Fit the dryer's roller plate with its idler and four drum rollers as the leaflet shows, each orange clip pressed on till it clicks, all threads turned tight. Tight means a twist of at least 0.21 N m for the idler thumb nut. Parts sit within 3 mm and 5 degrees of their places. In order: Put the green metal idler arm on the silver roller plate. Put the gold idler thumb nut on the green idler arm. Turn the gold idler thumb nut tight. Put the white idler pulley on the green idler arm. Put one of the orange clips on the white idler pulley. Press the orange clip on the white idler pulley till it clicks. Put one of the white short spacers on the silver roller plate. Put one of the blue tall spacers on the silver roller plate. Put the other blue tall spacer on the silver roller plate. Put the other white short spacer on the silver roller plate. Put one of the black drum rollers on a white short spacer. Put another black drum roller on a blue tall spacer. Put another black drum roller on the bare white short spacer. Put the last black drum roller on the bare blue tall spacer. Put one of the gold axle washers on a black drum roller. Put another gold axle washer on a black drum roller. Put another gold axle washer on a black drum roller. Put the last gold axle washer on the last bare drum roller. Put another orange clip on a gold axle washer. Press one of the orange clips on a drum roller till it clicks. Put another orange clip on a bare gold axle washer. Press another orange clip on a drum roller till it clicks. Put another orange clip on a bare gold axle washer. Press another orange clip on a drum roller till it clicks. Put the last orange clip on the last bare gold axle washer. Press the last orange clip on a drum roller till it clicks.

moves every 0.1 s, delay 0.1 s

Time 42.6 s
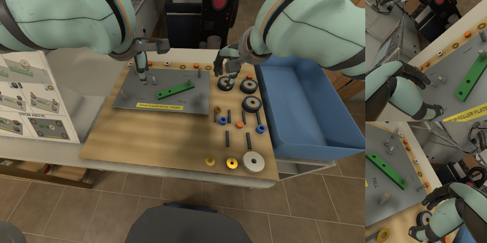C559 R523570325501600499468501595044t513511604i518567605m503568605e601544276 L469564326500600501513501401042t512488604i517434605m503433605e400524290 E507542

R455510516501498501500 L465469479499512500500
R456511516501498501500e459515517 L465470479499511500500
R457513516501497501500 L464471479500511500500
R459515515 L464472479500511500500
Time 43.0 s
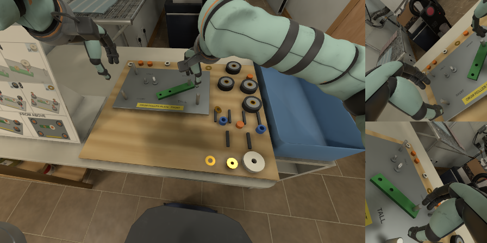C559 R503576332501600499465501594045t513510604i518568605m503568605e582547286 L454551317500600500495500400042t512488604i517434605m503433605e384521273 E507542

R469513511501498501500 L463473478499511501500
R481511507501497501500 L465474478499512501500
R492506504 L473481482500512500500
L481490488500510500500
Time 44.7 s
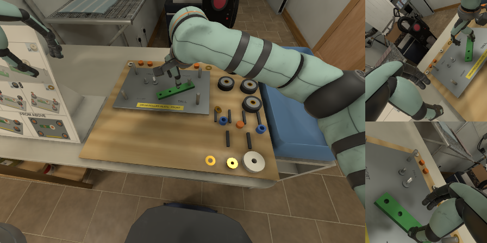C559 R490581337500600500461500592045t513510604i518568605m503568605e568552290 L434540306500600500470500405042t512488604i517434605m503433605e371519241 E507542

R501519497i500495500m500496500
R501515498t500504500i500495500m500496500
R501511499t500503500i500495500m500496500
R500506499t500503500i500495500m500496500
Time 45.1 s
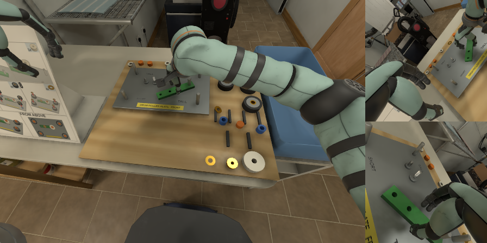C559 R490590337500600500461500592034t513516604i518562605m504564605e569557289 L434540306500600500470500405042t512488604i517434605m503433605e371519241 E507542

R500502499t500503500i500495500m500496500
R501500498t500504500i500495500m500496500
Ri500501500m500496500
Rt500499500i500501500m500496500
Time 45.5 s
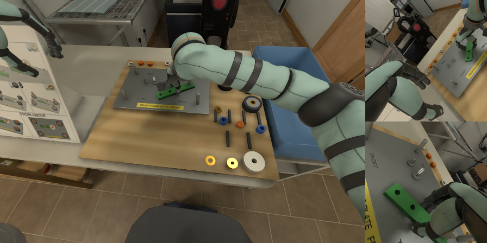C559 R490592337500600500461500592026t513519604i518558605m504559605e569558289 L434540306501600500470500405042t512488604i517434605m503433605e371519241 E507542

Rt500502499i500497499m500501500
Rt500508498i500492498m500499499 L501498499
Rt501515497i500489498m500497499
Rt501517496i500489497m500495498
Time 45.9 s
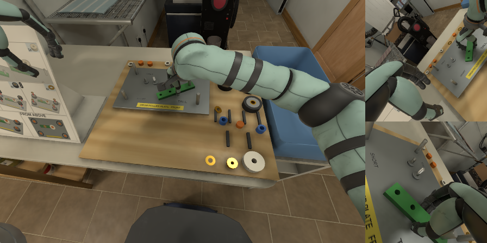C559 R490592337500600500461500592025t513520604i518557605m504558605e569559289 L434540306500600500470500405042t512488604i517434605m503433605e371519241 E507542

Rt501516496
Ri499488497
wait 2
R499493501
R496487503500502500500
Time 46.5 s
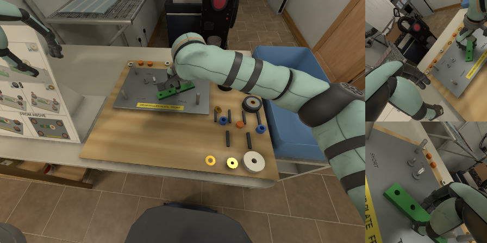C559 R490592337500600500461500592023t513521604i518556605m503557604e569559289 L435540306501600500470500405042t512488604i517434605m503433605e371519241 E507542

R490480507500510501500
R483474511500518500500
R477474515500522500500
R475477517501523500500
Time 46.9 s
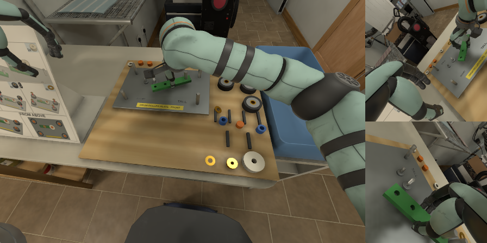C559 R486584340500600499475501597023t513521604i518556606m503557604e560552290 L434540306500600500470500405042t512488604i517434605m503433605e371519241 E507542

R480486514501523500500
R487495509501521500500
R494498503502513500500
hold
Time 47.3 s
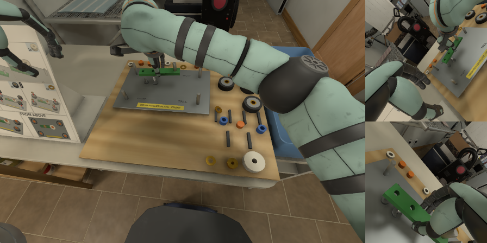C559 R477579347500600499509501600023t513521604i518556606m503557604e542544289 L435540306500600500470500405042t512488604i517434605m503433605e371519241 E507542

hold
R501498499
hold
hold
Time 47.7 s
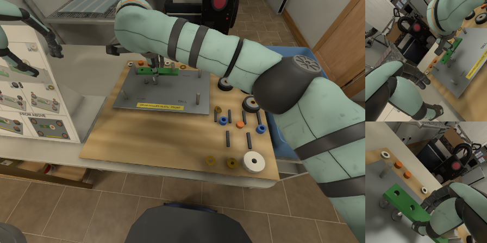C559 R476579348500600500513500599023t513521604i518556606m503557604e540544289 L435540306500600500470500405042t512488604i517434605m503433605e371519241 E507542

R501506499500501500500
R501513499
R501510499
R501505499
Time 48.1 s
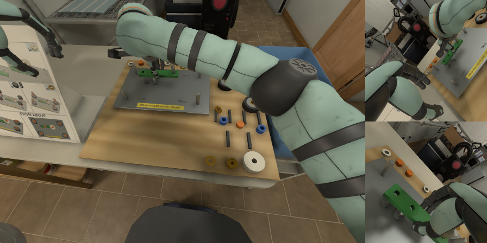C559 R476582348500600500514500599023t513521604i518556606m503557604e539546289 L435540306500600500470500405042t512488604i517434605m503433605e371519241 E507542

R501503498
R501502498
hold
hold
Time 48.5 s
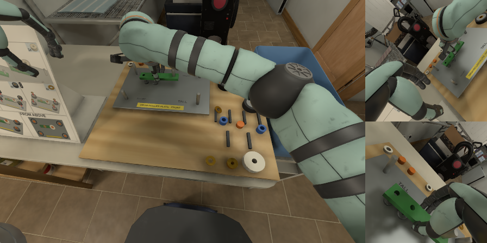C559 R476585348500600500513500599023t513521604i518556606m503557604e540547289 L435540306501600500470500405042t512488604i517434605m503433605e371519241 E507542

R501498499500501501500
hold
R501498498500500500500
Rt503516496m500496499
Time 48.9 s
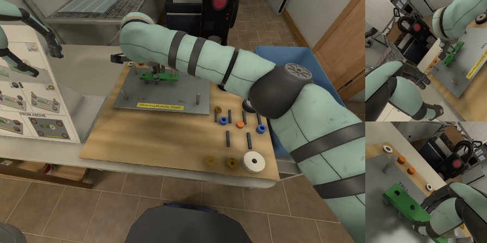C559 R476585348499600500514500599023t513521604i518556606m503557604e539547289 L435540306501600500470500405042t512488604i517434605m503433605e371519241 E507542

R501500499
R501503499
R501504498
R501503498
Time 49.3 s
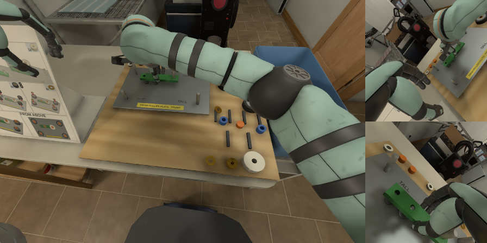C559 R476586348500600500514500599023t513521604i518556606m503557605e539548289 L435540306500600500470500405042t512488604i517434605m503433605e371519241 E507542

hold
hold
hold
R501502499
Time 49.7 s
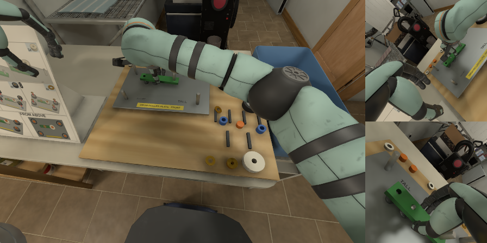C559 R476587348500600500514500599023t513521604i518556606m503557605e539549289 L435540306500600500470500405042t512488604i517434605m503433605e371519241 E507542

R501505499
R501505498
R500504498
hold
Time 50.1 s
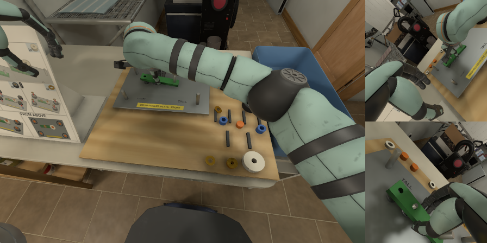C559 R476589348500600500514500599023t513521604i518556606m503557605e540550289 L435540306500600500470500405042t512488604i517434605m503433605e371519241 E507542

hold
R500498499500500496500
R499494498500499492500
R499491498500499490500
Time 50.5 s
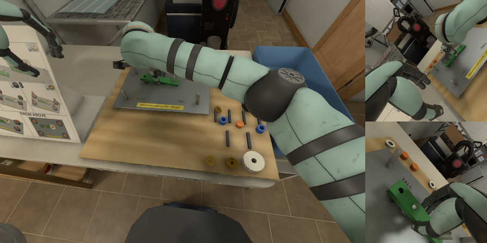C559 R476589348504600500514499599023t513521604i518556606m503557605e538549289 L435540306500600500470500405042t512488604i517434605m503433605e371519241 E507542

R499490497501499490500
R499493497501499493500
hold
R501498498500500500500
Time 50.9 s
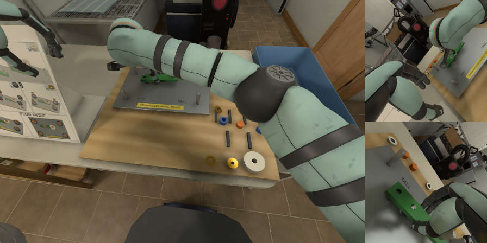C559 R476586348516599501512497599023t513521604i518556606m503557605e532547287 L435540306500600500470500405042t512488604i517434605m503433605e371519241 E507542

hold
hold
hold
R502500499500499503500
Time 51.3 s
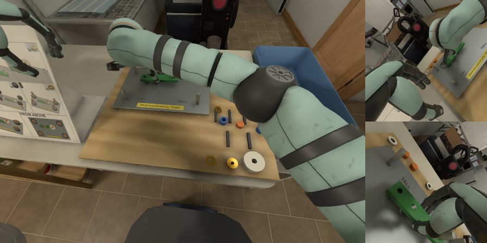C559 R476586348515599501512497599023t514521604i518556606m503557605e532547287 L435540306500600500470500405042t512488604i517434605m503433605e371519241 E507542

R502503499500498505500
R502504498500498504500t501515496
R502504498
R501504498
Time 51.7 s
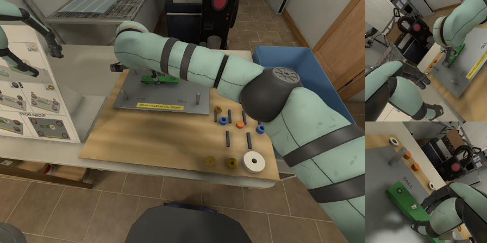C559 R476588348510599501510498599023t514521604i518556606m503557605e535548288 L435540306500600500470500405042t512488604i517434605m503433605e371519241 E507542

R500503499
hold
hold
R501499498t500512497i500491497m500497499
